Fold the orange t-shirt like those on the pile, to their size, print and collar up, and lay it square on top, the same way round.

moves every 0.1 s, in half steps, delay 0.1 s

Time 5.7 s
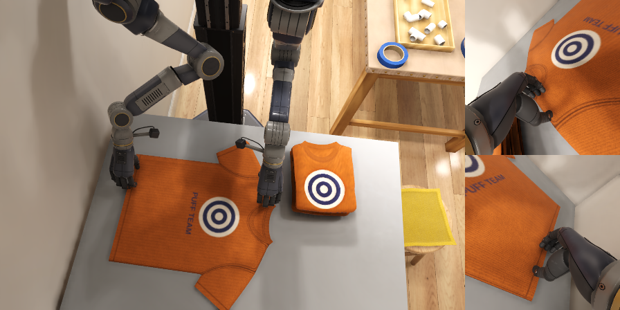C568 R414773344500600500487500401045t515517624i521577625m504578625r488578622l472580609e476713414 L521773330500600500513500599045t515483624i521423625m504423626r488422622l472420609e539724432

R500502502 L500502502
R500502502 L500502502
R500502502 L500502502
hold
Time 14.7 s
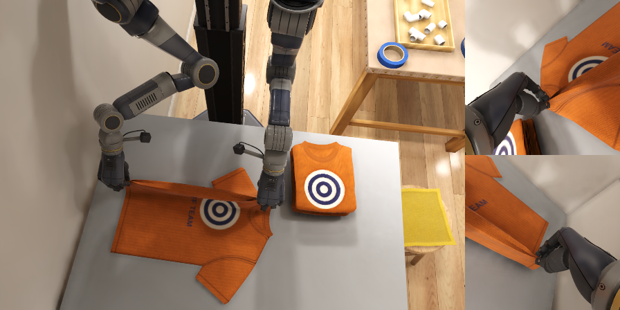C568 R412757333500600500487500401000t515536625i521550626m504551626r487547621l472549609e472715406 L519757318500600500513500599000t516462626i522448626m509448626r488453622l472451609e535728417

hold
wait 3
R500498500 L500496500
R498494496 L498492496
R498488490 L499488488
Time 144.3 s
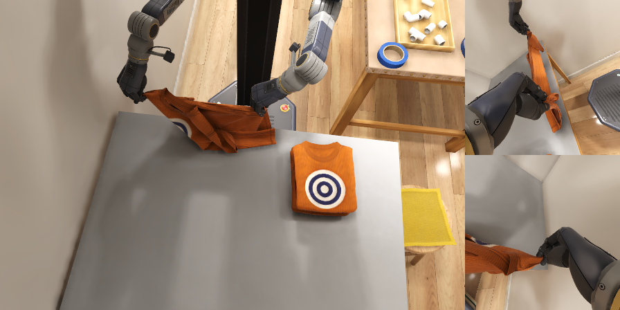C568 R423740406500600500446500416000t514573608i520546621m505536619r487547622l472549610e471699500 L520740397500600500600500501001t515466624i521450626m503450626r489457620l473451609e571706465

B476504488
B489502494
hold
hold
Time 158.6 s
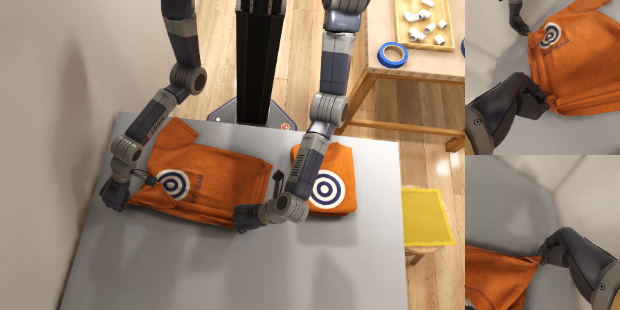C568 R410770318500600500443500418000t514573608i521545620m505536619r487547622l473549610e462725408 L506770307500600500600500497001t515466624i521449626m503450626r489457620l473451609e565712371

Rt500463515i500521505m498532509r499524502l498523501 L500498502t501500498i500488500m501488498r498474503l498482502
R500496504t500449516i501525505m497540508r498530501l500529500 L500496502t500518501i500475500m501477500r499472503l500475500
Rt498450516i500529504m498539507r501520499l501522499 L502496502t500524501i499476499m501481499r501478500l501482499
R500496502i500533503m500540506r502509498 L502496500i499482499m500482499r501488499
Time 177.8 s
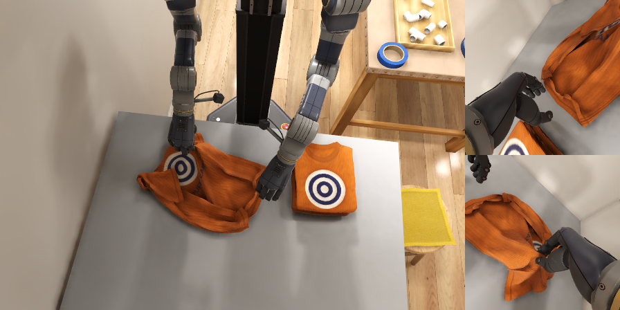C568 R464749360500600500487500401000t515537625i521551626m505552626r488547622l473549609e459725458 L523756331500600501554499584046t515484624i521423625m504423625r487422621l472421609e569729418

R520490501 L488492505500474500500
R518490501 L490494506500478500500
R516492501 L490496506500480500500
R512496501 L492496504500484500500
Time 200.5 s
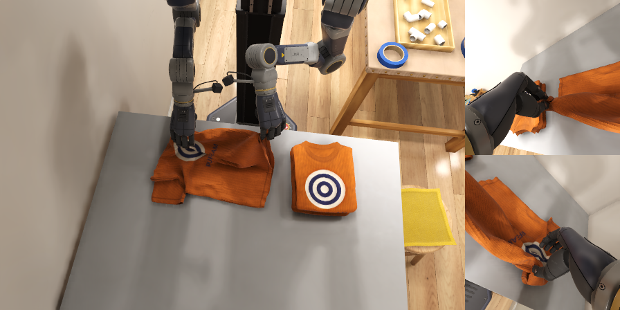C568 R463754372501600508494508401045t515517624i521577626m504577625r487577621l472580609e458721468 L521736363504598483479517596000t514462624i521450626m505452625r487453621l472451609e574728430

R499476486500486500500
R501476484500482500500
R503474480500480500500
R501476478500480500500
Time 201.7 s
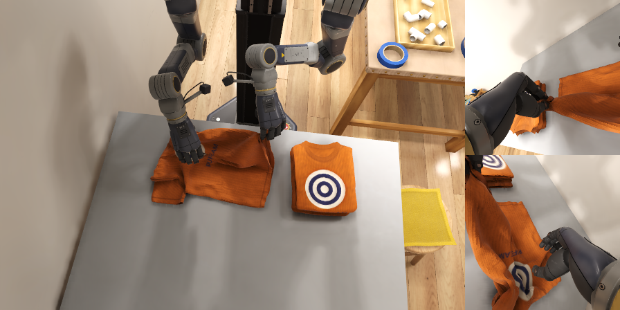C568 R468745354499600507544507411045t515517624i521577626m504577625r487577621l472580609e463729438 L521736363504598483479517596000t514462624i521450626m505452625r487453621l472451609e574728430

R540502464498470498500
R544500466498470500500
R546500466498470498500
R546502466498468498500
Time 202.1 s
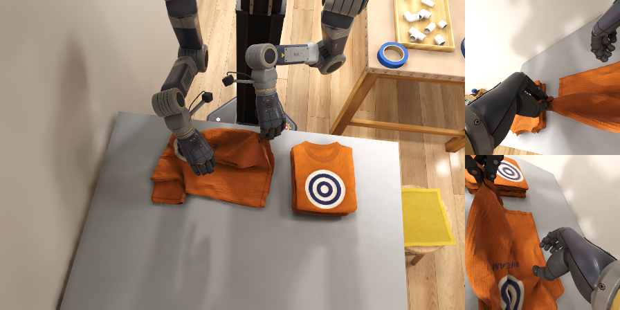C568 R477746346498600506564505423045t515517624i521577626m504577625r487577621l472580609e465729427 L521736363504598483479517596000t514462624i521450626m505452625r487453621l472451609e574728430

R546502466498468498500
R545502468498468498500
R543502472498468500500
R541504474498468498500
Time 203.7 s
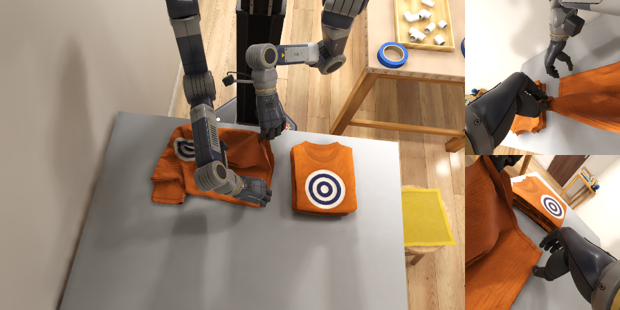C568 R512761324499600501600501505045t515517624i521577626m504577625r487577621l472580609e472716392 L521736363504598483479517596000t514462624i521450626m505452625r487453621l472451609e574728430

R508526498500480498500
R506524498500482500500
R506522498498484500500
R504520500498486498500
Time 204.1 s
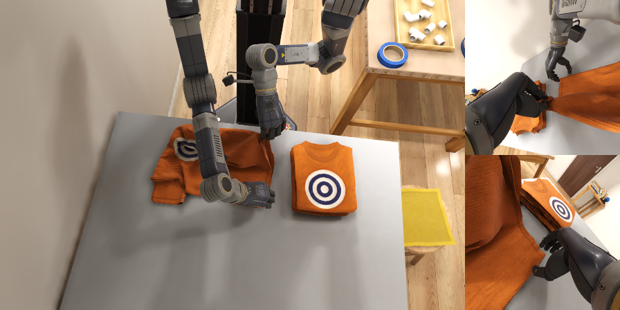C568 R514767323499600501598501519045t515517624i521577626m504577625r487577621l472580609e473712387 L521736363504598483479517596000t514462624i521450626m505452625r487453621l472451609e574728430

R502516502500488498500
R500512500500490500500
R500510502498492500500
R502506502
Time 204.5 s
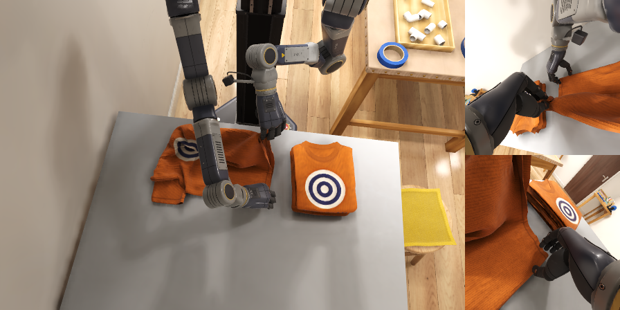C568 R514771323500600501596500528045t515517624i521577626m504577625r487577621l472580609e474710384 L521736363504598483479517596000t514462624i521450626m505452625r487453621l472451609e574728431

R502504502500498500500
hold
hold
hold
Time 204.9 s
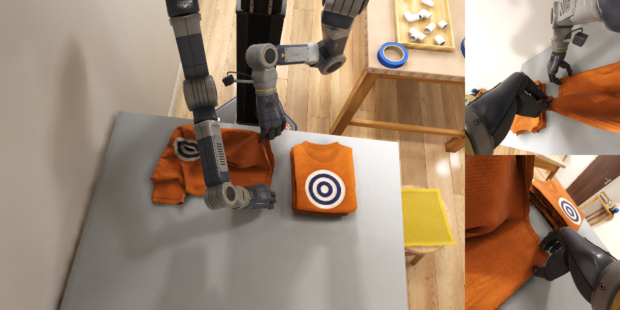C568 R515772322500600500595500530045t515517624i521577626m504577625r487577621l472580609e474709384 L521736363504598483479517596000t514462624i521450626m505452625r487453621l472451609e574728431

R498502504
R496504506
R494504506
R496502506
R498502504
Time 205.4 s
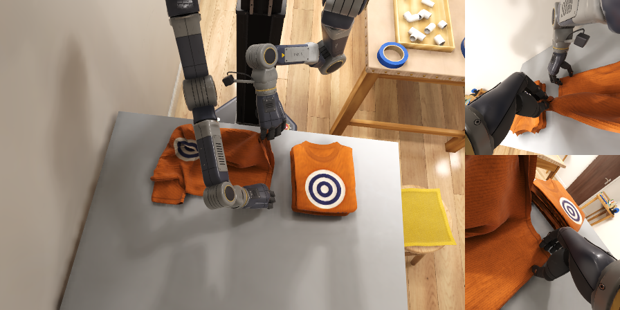C568 R514773323500600500596500530045t515517624i521577626m504577625r487577621l472580609e473710385 L521736363504598483479517596000t514462624i521450626m505452625r487453621l472451609e574728431

hold
R500502502
R500502502
R500504502
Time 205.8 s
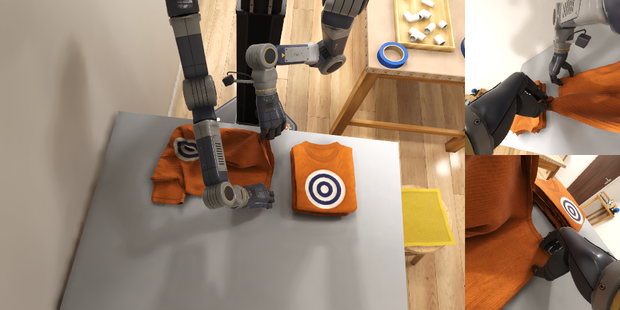C568 R514774323500600500595500530045t515517624i521577626m504577625r487577621l472580609e473710384 L521736363504598483479517596000t514462624i521450626m505452625r487453621l472451609e574728430

R500504502
R500506502
hold
hold
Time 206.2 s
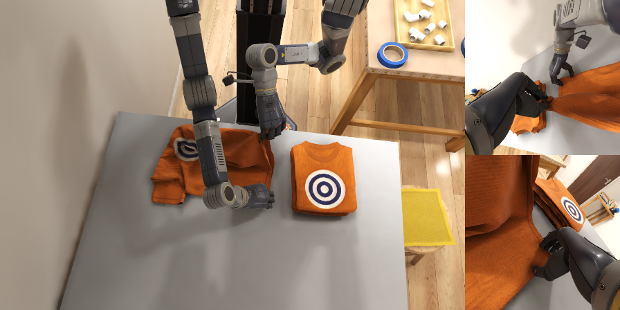C568 R514774323500600500595500530045t515517624i521577626m504577625r487577621l472580609e473710384 L521736363504598483479518596000t514462624i521450626m505452625r487453621l472451609e574728431

hold
Rt499499500
Rm499500501
Ri500501499
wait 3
Rt500505500i500496501m500495500r500495500l500495500
hold
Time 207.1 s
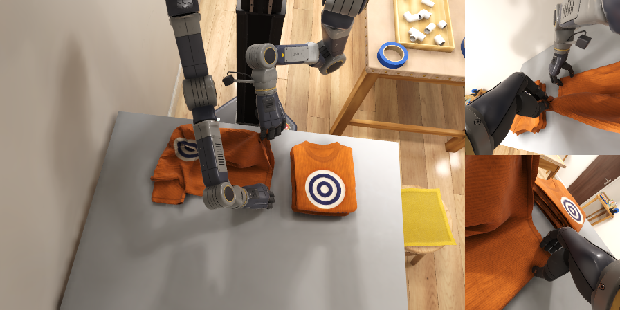C568 R514774323500600500595500530044t515517624i521577625m504576625r487576622l472579609e473710384 L521736363504598483479517596000t514462624i521450626m505452625r487453621l472451609e574728430

R498508504m500495500r500495500l500495500
R498506504t500504500i500495500m500495500r500495500l500495500
Rt500504500i500494500m500495500r500495500l500495500
Rt500504500i500494500m500495500r500495500l500495500
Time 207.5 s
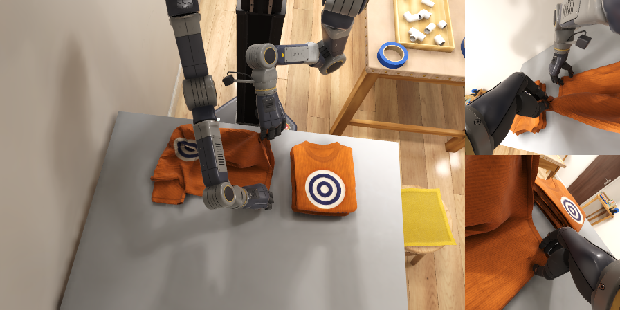C568 R514774323500600500595500530035t515521624i521571626m504569625r487569622l472571609e473710384 L521736363504598483479517596000t514462624i521450626m505452625r487453621l472451609e574728430

Rt500505500i500494500m500495500r500495500l500495500
Rt500505500i500494500m500496500r500495500l500495500
Rt500505500i500494500m500495500r500495500l500495500
Rt500506500i500494500m500496501r500495500l500495500
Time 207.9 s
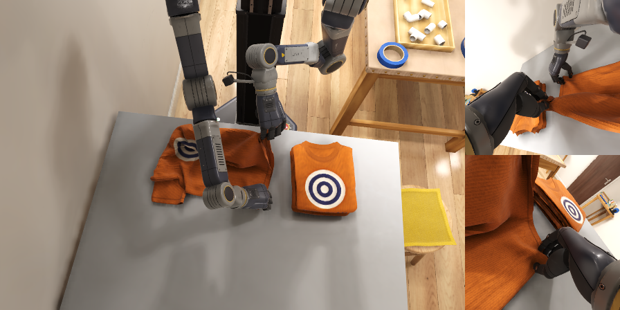C568 R514774323500600500595500530025t515525625i521565626m504563625r487563622l472565609e473710384 L521736363504598483479517596000t514462624i521450626m505452625r487453621l472451609e574728430

Rt500506500i500493500m500496501r500495500l500495500
Rt500506500i500493500m500495500r500495500l500495500
Rt500506500i500493500m500494500r500495500l500495500
Rt500506500i500493500m500494500r500495500l501495500
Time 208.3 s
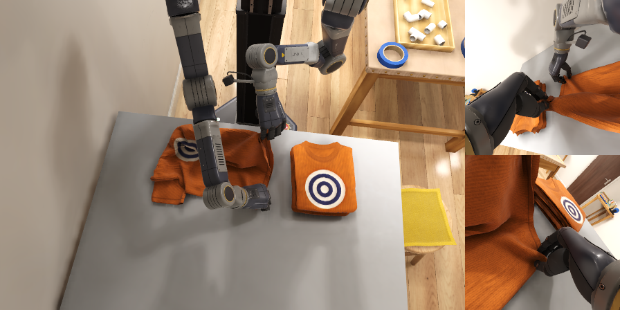C568 R514774323500600500595500530011t515531625i521558626m504557625r487557622l472559609e473710384 L521736363504598483479517596000t514462624i521450626m505452625r487453621l472451609e574728430

R498506504t500506500i500492499m500495500r500495500l501494500
Rt500507500i500492499m500494500r500495500l500495500
Rt500507499i500493498m500494500r500495500l500495500
Rt500503499m500494499r500494500l500495500
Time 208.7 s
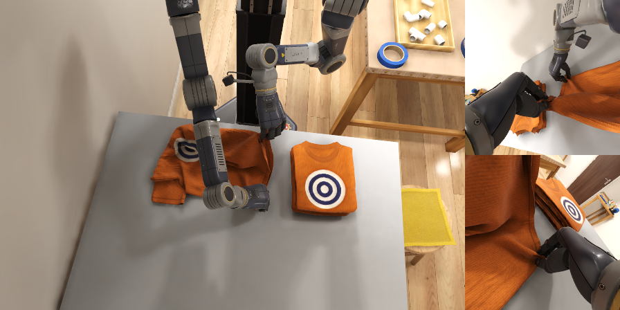C568 R514774323500600500595500530002t515534626i521551626m503551626r487551622l472552609e473710384 L521736363504598483479517596000t514462624i521450626m505452625r487453621l472451609e574728430

Rt501522493i499488496m501494497
R498506504t504538482i498480491m501491494
Rt506550471i496474486m502487492
Rm502487492
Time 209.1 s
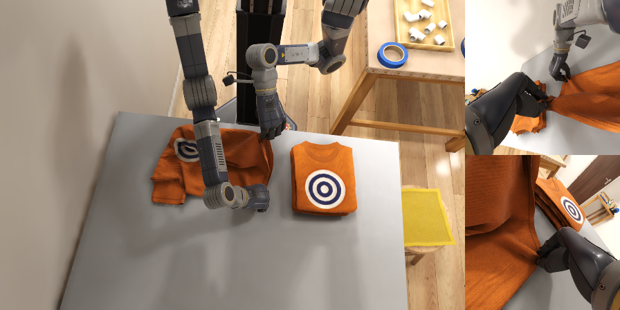C568 R514774323500600500595500530000t515535625i521551626m503550625r487547622l472549609e473710384 L521736363504598483479517596000t514462624i521450626m505452625r487453621l472451609e574728430

hold
hold
hold
hold
hold
hold
R500506504
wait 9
R500504506
hold
R500506504
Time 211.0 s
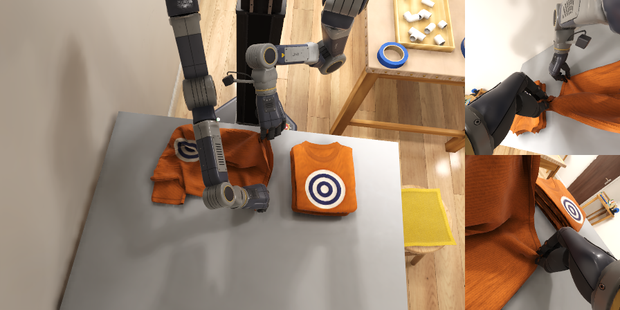C568 R514774323500600500595500530000t516536625i522551626m503550625r487547622l472549609e473710384 L521736363504598483479517596000t514462624i521450626m505452625r487453621l472451609e574728430

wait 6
R500504504
R500502504 L500498502
R498500502
R498496500500500498500 L500496502
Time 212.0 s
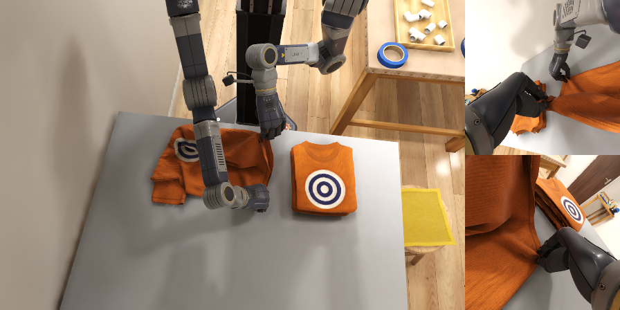C568 R514774323500600500595500530000t516536625i522551626m503550625r487547622l472549609e473710384 L521736363504598483479517596000t514462624i521450626m505452625r487453621l472451609e574728430

R496490500500502496500 L500494502498500500500
R494484498502504496500 L498494502
R494482496502502496500 L498494504498500500500
R494480494500502494500 L498494504496500500500
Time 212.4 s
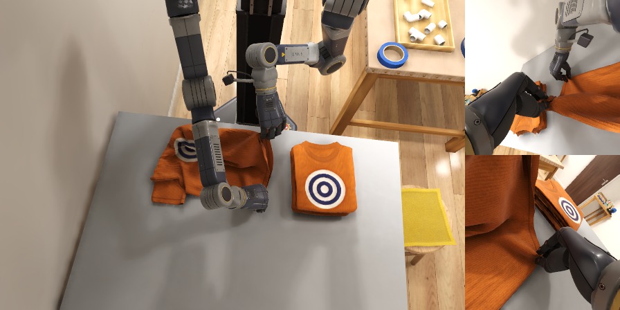C568 R513772322502600501596497528000t516536625i522551626m503550626r487547622l472549609e473709384 L521735363504598482479518596000t514462624i521450626m505452625r487453621l472451609e574728430

R492478494500504494500 L498494504
R492474494502504494500t506547472 L498492504496500500500
R492470492502504494500 L498490502496500498500
R490468490502506492500 L498490502496502498500
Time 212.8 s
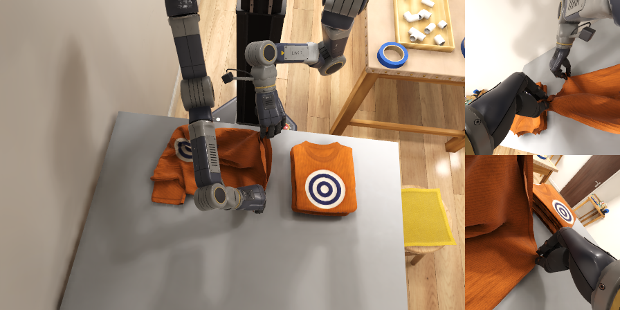C568 R511766320507600502596493526000t516536625i522551626m503550626r487548622l472549609e471709383 L520733363504598479479521595000t514462624i521450626m505452625r487453621l472451609e574729429

R488466489502506492500 L500490502496502500500
R486464489502506492500 L500488504496502500500
R484460489502506490500 L498486504494502500500
R485458487502508490500 L498486502494502498500
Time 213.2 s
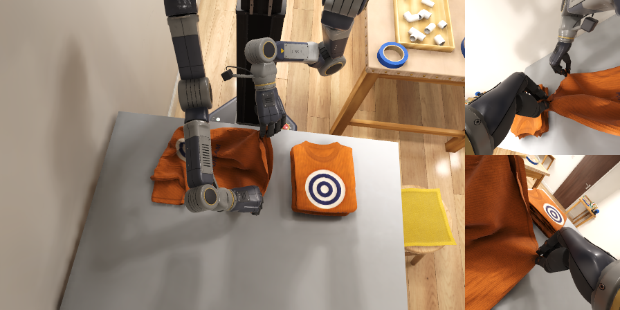C568 R509759318514599503597486521000t516536625i522551626m503550626r487548622l472549609e470708381 L520731363504597476481524595000t514462624i521450626m505452625r487453621l472451609e574728429

R483458487502510490500 L498486502494502498500
R481456487503510488500 L498486502492502500500
R481456487501508488500 L500486502494504500500
R481456487500508490500 L500484502494504498500
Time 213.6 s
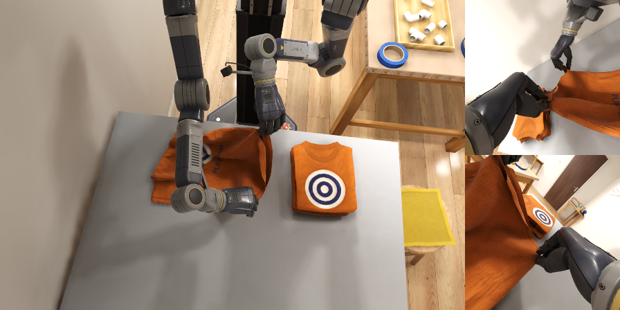C568 R505749314523597504596477514000t516536625i522551626m503550626r487548622l472549609e468707380 L520728363505596471483529594000t514462624i521450626m505452625r487453621l472451609e574728429

R480456489500510490500 L498482500492504498500
R478456489500510490500 L498482500492504500500
R476460491502510490500i496472485 L500482500494504500500
R478458491502510490500 L500484500494504500500
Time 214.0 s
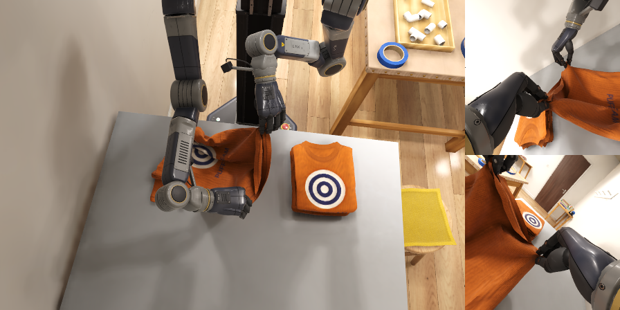C568 R501740311530595502595470507000t515536625i522552626m503550626r487548622l472549609e466706379 L519724362505594466486534593000t514462624i521450626m505452625r487453621l472451609e574728429

R478462493500510490500 L500482498494504500500
R478462493498512490500 L500482496494504500500
R478464495500512492500 L498480496494504500500
R476466495500510492500 L498480496494504500500
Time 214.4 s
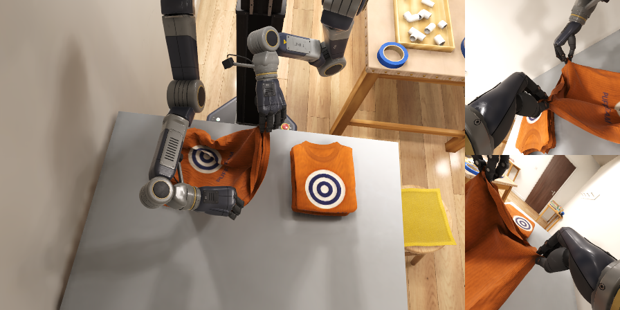C568 R496731309537593499593463499000t515536625i521552626m503550626r487548622l472549609e464706379 L519720361504592462489538592000t514462624i521450626m505452625r487453621l472451609e574729428

R476466495500510492500 L498480494494506500500
R478468497500512494500 L498480494494506498500
R478470499498512494500 L498478494494504500500
R476470499498512494500r501499499 L498478492494506500500
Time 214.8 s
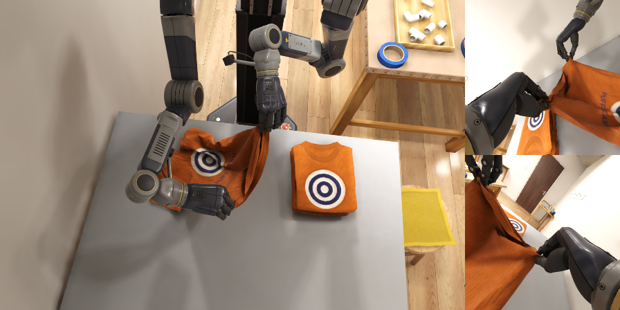C568 R491724307542591496590458491000t515536625i521552626m503551626r487548622l472549609e463707380 L519716359503591458493542590000t514462624i521450626m505452625r487453621l472451609e573729426

R474470501500512494500 L496478492494506500500
R472472501500512494500 L496480492494506500500
R470472501498512494500 L494480492494508500500
R470470503498512494500 L494478492492508500500
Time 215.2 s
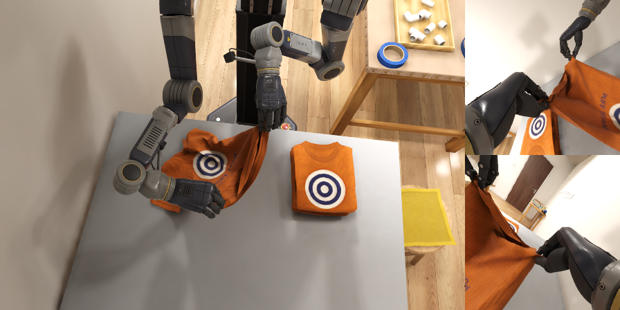C568 R485717307546588491587453483000t515536625i521552626m503551626r488548622l472549609e461707380 L518711357501589454497546589000t514462624i521450626m505452625r487453621l472451609e573729425

R470472505498514494500 L494478492492508500500
R468472507498514496500 L492478490494508500500
R468472507498514496500 L492480490494508502500
R468472505498514496500 L492480490494510502500
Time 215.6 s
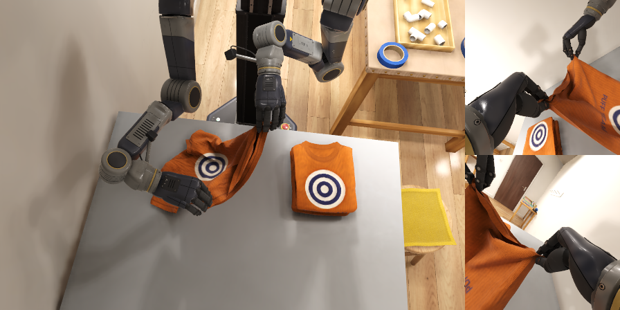C568 R478711307548586485583450475000t515536625i521552626m503551626r488548622l472549609e460709382 L516706354498586450503551586000t514462624i521450626m505452625r487453621l472451609e572729423

R468474507500514496500 L493480488494510502500
R466474508498514496500 L493480488492510502500
R466474508498514496500 L493480488492510500500
R470476509498512496500 L495480488494510500500
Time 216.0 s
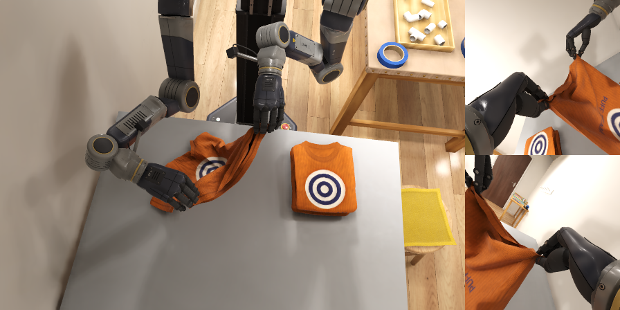C568 R470705308549585478577447466000t515536625i521552626m503551626r488548622l472549609e459709383 L514702351493584446509555583000t514462624i521450626m505452625r487453621l472451609e571729422

R482484505498508498500 L496488494
L500496500
hold
hold
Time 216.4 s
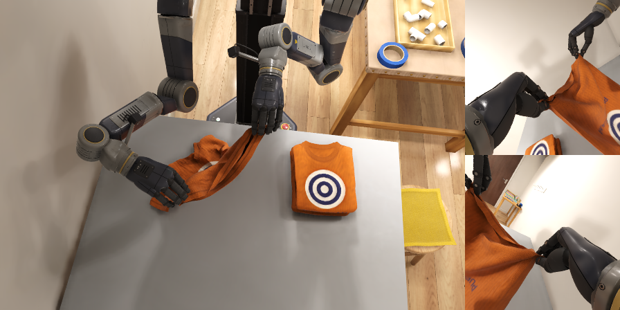C568 R466703309549584475575445463000t515536625i521552626m503551626r488548622l472549609e458710383 L513700349492583444512556582000t514462624i521450626m505452625r487453621l472451609e571729421

hold
hold
R504498504
hold
R502498502
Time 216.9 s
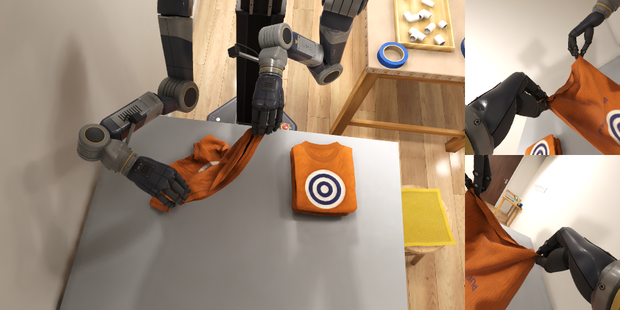C568 R467703309549584476575445463000t515536625i521552626m503551626r488548622l472549609e458710383 L513700349492583444512556582000t514462624i521450626m505452625r487453621l472451609e571729421

hold
hold
hold
L500498502
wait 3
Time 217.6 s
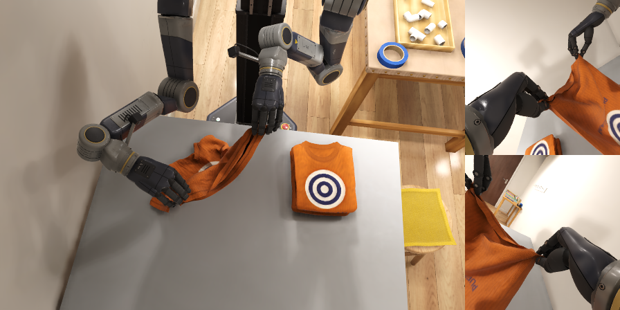C568 R467703309549584476575445463000t515536625i521552626m503551626r488548622l472549609e458710383 L513700349492583444512556582000t514462624i521450626m505452625r487453621l472451609e571729421

R500498502
R498496504 L500496500500502500500
R492492504500502500500 L500494498
R488490503500506498500 L500492496498504502500
R486488505500506498500 L498490496498506502500
R484486507498508498500 L500488494498506500500
